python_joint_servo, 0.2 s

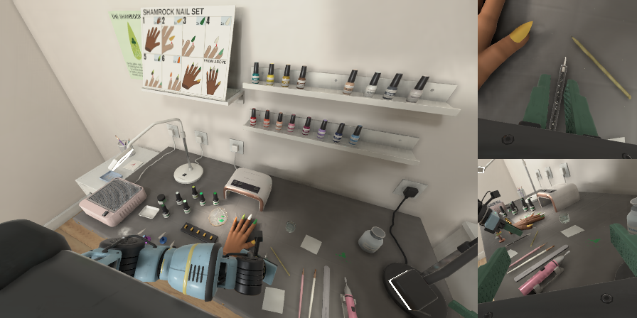R joints -16 47 11 92 -36 61 -102, 345 -383 162, 57 82 -7, 82 -57 -9, 110. L joints 45 23 -80 104 5 -76 -107, 402 44 33, 56 -9 -82, -15 -99 0, 17. Torso joints 504. Base. Head 19 38. Camera 113 28 692, 75 26 -61, 32 -95 0
right.servo_j([-0.278, 0.827, 0.191, 1.608, -0.620, 1.072, -1.782])
right.gripper.move(0.110)
left.servo_j([0.792, 0.408, -1.402, 1.819, 0.091, -1.331, -1.868])
left.gripper.move(0.017)
torso.move(0.504)
base.move(0.000, 0.000, 0.000)
head.move(0.330, 0.661)

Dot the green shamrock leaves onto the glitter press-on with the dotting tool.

left.servo_j([0.770, 0.391, -1.423, 1.774, -0.006, -1.284, -1.830])
head.move(0.328, 0.662)
